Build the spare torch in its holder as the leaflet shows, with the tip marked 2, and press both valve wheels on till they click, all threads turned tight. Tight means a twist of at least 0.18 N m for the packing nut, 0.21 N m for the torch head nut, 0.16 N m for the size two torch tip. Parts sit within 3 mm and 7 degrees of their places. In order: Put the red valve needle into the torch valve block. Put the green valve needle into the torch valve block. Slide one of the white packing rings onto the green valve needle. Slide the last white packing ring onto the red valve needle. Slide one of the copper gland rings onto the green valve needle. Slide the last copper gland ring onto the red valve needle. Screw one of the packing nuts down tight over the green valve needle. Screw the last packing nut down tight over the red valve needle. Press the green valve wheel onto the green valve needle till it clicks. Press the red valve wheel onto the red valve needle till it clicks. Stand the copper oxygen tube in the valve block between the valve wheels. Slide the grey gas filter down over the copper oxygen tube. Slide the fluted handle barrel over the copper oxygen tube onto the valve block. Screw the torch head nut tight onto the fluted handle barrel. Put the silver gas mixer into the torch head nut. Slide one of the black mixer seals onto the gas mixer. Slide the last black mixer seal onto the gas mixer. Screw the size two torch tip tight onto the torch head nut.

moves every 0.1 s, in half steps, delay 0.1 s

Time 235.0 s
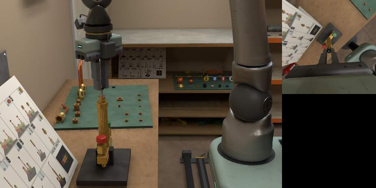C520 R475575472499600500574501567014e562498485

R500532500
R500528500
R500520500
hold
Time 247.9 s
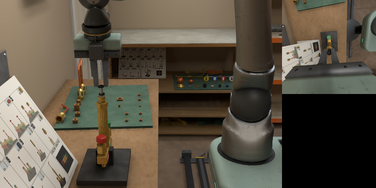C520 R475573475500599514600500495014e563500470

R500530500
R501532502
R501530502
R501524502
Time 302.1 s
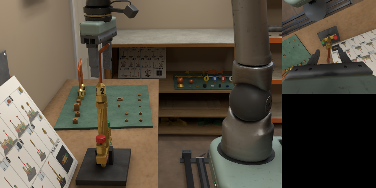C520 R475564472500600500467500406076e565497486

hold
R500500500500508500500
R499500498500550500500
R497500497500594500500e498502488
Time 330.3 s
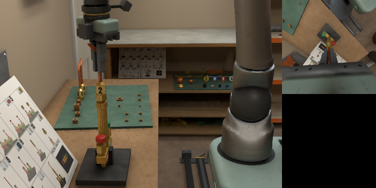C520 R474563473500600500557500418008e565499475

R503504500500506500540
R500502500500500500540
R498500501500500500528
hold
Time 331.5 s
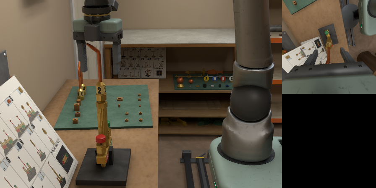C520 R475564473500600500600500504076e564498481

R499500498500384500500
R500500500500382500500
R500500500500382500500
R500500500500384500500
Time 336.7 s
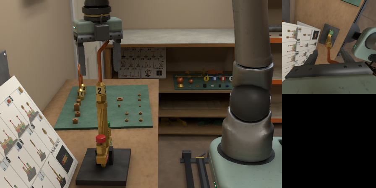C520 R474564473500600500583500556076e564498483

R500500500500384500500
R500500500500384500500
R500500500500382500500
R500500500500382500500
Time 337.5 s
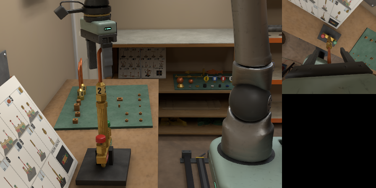C520 R474564473500600500447500585076e564498484

hold
R500500500500500500460
R500500500500500500460
R500500500500500500460
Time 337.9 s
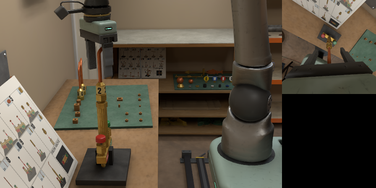C520 R474564473500600500446500584049e564498484

R500500500500500500464
hold
hold
R500500500500508500500e501500492
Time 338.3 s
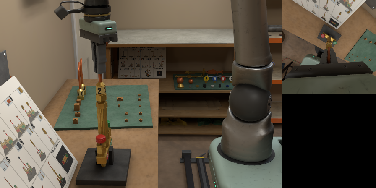C520 R474564473500600500446500584008e564498484

R500500500500550500500
R502500499500594500500
R500500500500614500500
R500500500500618500500
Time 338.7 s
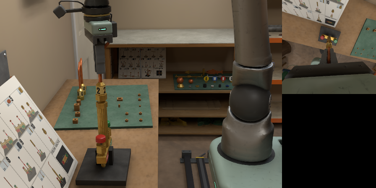C520 R474564473500600500503500600008e564498483

R500500500500618500500
R500500500499618498500
R500500500500618500500e501502489
R500500500500618500500
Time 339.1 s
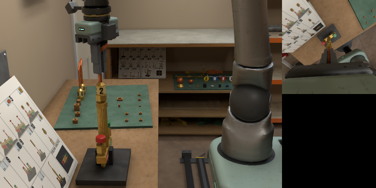C520 R474564473500600500573500568008e564498482

R500500500500618500500
R500500500500618500500
R500500500500616500500e502500486
R500500500500616500500
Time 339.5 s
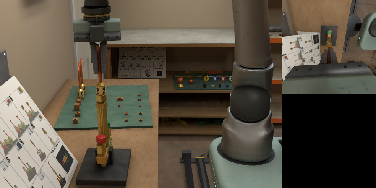C520 R474564473500600500599500485008e564498480

R500500500500618500500e503502482
R500500500498610501500e505504478
R502500499500568500500
R502500499500524500540
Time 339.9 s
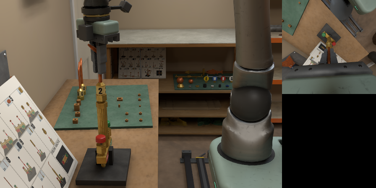C520 R474564473500600500554500416008e564499475

R500500500500502500540
R500500500500498500540
R500500500500500500529
R501500502
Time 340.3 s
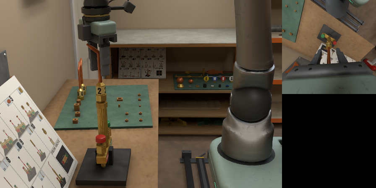C520 R474564472500600500553500415071e565499475

hold
R500500500500490500500
R500500500500450500500
R500500500500406500500
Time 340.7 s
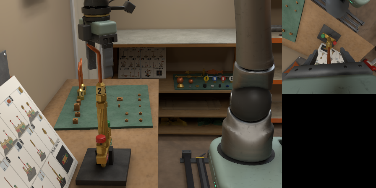C520 R474564473500600500560500420076e564499476

R500500500498386501500
R500500500500384500500
R500500500500382500500
R499500498500382500500
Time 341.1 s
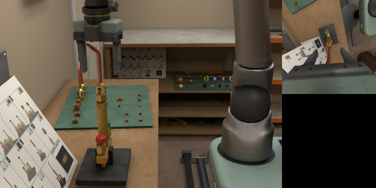C520 R474564473500600500600500492076e564498481

R500500500500382500500
R500500500500384500500
R500500500500384500500
R500500500500382500500
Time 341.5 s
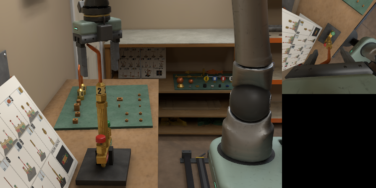C520 R474564473500600500568500573076e564498483

R500500500500382500500
R500500500500382500500
R500500500502384499500
R500500500502392499500
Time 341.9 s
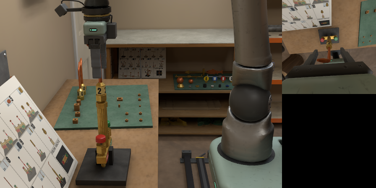C520 R474564473500600500485500599076e564498484

R500500500500432500500
hold
R500500500500496500500
hold
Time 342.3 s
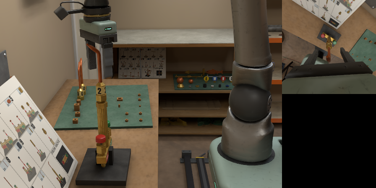C520 R474564473500600500447500585076e564498484

hold
R502500499500502500460
R502500499500500500460
R500500500500500500460
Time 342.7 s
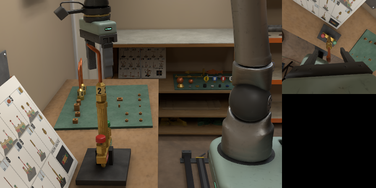C520 R475564473500600500447500585049e564498484

R498500501500500500464
Re501500492
hold
R502500499500508500500
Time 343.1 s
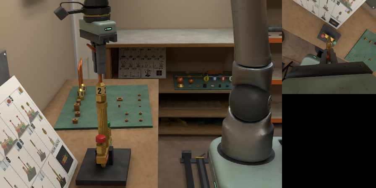C520 R474564473500600500446500584008e564498483

R500500500500550500500
R500500500500594500500
R500500500500614500500
R500500500500618500500
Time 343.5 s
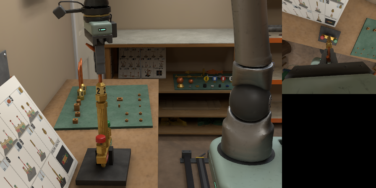C520 R474564473500600500492500600008e564498483

R500500500500618500500
R500500500500616500500
R500500500500618500500e502500490
R500500500500618500500
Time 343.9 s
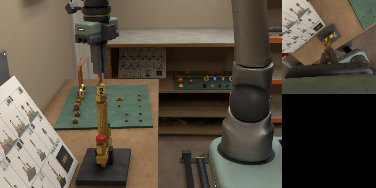C520 R474564473500600500580500560008e564498482

R500500500500616500500
R500500500500618500500
R500500500500618500500e503502488
R500500500500618500500
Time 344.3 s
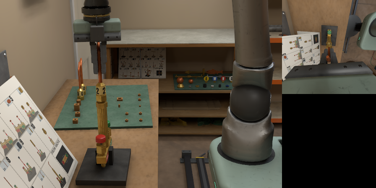C520 R474564473500600500599500486008e564498480

R502500499500618500500
R502500499500610500500e504502479
R502500499500568500500
R502500499500522500540
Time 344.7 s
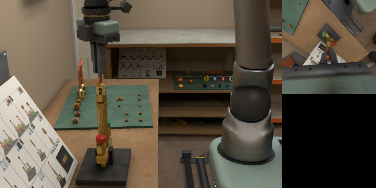C520 R474564473500600500557500418008e565499476

R502500499500502500540
R500500500500500500540
R498500501500500500528
hold
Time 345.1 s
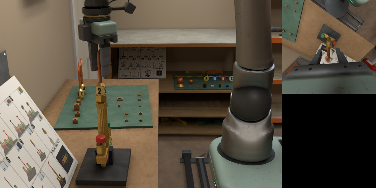C520 R474564473500600500553500415072e565499476

hold
R500500500500492500500
R500500500500450500500
R500500500500406500500
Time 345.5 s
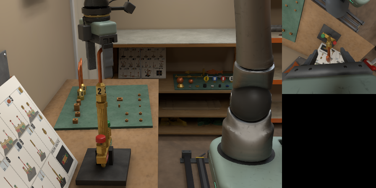C520 R474564472500600500560500420076e565498477

R501500502500386500500
R500500500500382500500
R500500500500382500500
R500500500500384500500
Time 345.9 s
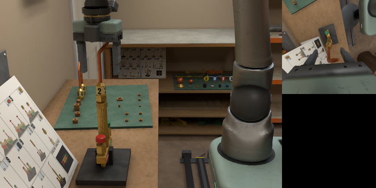C520 R474564473500600500600500493076e564498481

R500500500500384500500
R500500500500382500500
R500500500500382500500
R501500502500382500500
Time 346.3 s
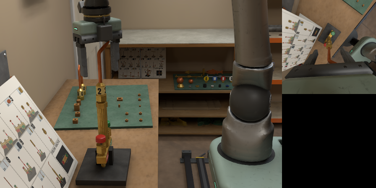C520 R474564473500600500559500580076e564498483

R500500500500382500500
R500500500500382500500
R500500500500384500500
R500500500500392500500e501500494
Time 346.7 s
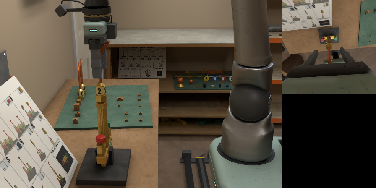C520 R474564473500600500485500599076e564498484

R500500500500432500500
hold
hold
R500500500500500500500
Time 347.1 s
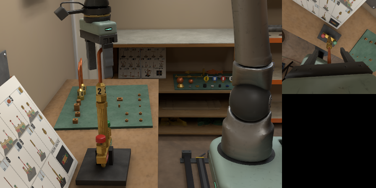C520 R474564473500600500447501584076e564498483

hold
hold
R500500500500500500460
R500500500500500500460
R500500500500500500460
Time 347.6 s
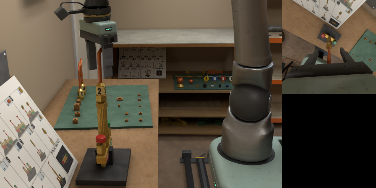C520 R474564473500600499446501584036e564498483

R500500500500500500464
hold
hold
R500500500500508500500
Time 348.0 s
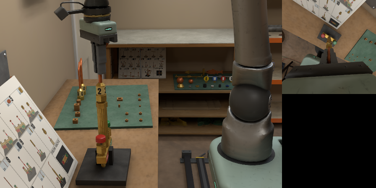C520 R474564473500600500446500584008e564498483

R500500500500550500500
R500500500500594500500
R500500500500614500500
R500500500500618500500
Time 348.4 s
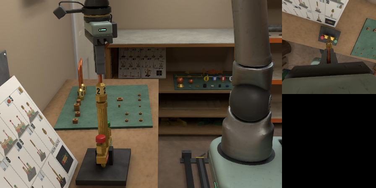C520 R474564473500600500492500600008e564498483

R500500500500618500500
R500500500500618500500
R500500500500618500500e501502489
R500500500500618500500
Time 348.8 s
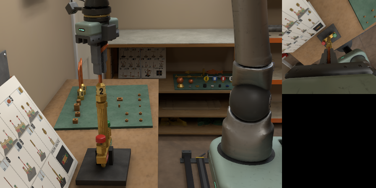C520 R474564473500600500580500560008e564498482

R500500500500616500500
R500500500500618500500
R500500500500618500500e501500489
R500500500500616500500
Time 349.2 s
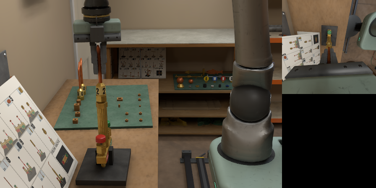C520 R474564473500600500599500486008e564498480

R500500500500618500500e503502482
R501500502500610500500
R503500500500568500500
R503500500500524500540
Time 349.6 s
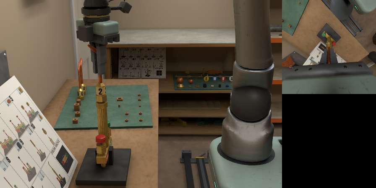C520 R474564473500600500557500418008e564499477

R503500500500502500540
R500500500500498500540
R497500500500500500527
hold
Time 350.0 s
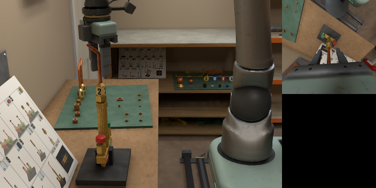C520 R474564473500600500553500415072e564499477

hold
R500500500500490500500
R500500500500450500500
R501500502500406500500
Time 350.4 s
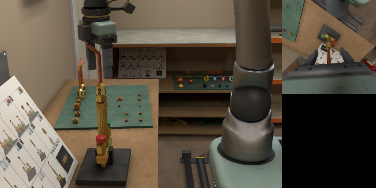C520 R474564472500600500560500420076e564498478

R501500502500386500500
R500500500500382500500
R499500498500382500500
R500500497500384500500
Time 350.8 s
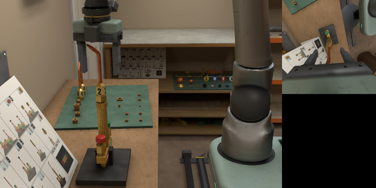C520 R474564473500600500600500504076e564498482

R500500500500382500500
R501500502500382500500
R500500500500382500500
R500500500500384500500
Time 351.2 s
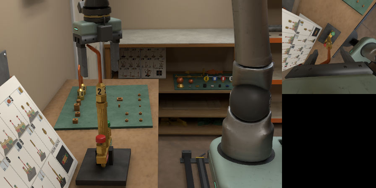C520 R474564473500600500568500574076e564498484

R500500500500384500500
R500500500502382499500
R500500500502382499500e498502491
R500500500500392500500
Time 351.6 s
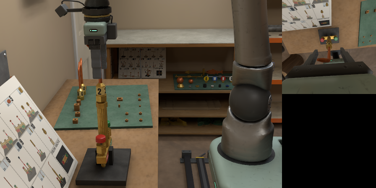C520 R474564473500600500485500599076e564498483

R502500499500432500500
hold
hold
hold
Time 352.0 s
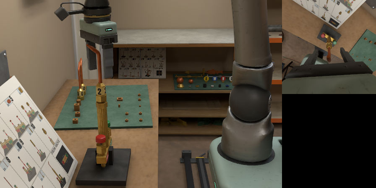C520 R475564473500600500446500584076e564498484

R500500500500500500460
R500500500500500500460
R500500500500500500460
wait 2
R500500500500500500460
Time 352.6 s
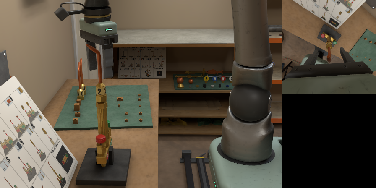C520 R475564473500600500446500584046e564498484

R500500500500500500465
hold
hold
hold
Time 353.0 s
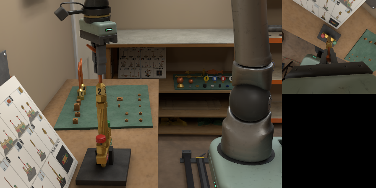C520 R474564473500600500446500584008e564498484

R500500500500508500500
R500500500500544500500
R499500498500582500500
R499500498500600500500
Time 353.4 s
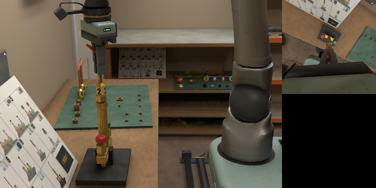C520 R474564473500600500477500597008e564498483

R500500500500602500500
R500500500500602500500
R500500500500602500500
R500500500500602500500e502500490
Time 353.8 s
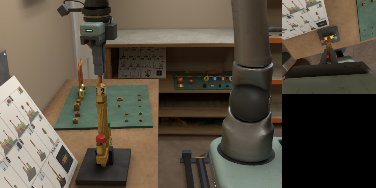C520 R474564473500600500551500586008e564498483

R500500500500600500500
R500500500500584500500
R500500500500566500500
R500500500500558500500
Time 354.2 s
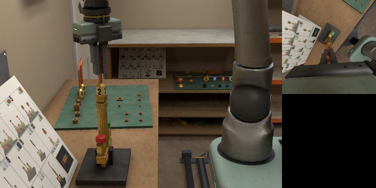C520 R474564473500600500593500538008e564498481

R500500500500556500500
R500500500500554500500
R500500500500556500500
R500500500500556500500
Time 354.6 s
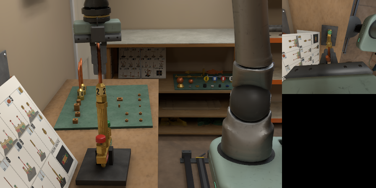C520 R474564472500600500600500497008e564498481

R500500500500552500500
R501500502500534500500e502500493
hold
hold
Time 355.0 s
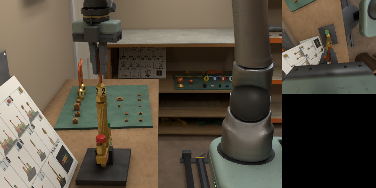C520 R474564472501600500596499473009e564498479

hold
R501500502500500500500
hold
hold
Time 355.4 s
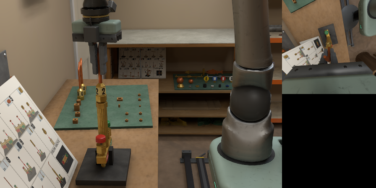C520 R474564472501600500596499473009e564498479

hold
R500500500
hold
hold
hold
R500500500500500500527
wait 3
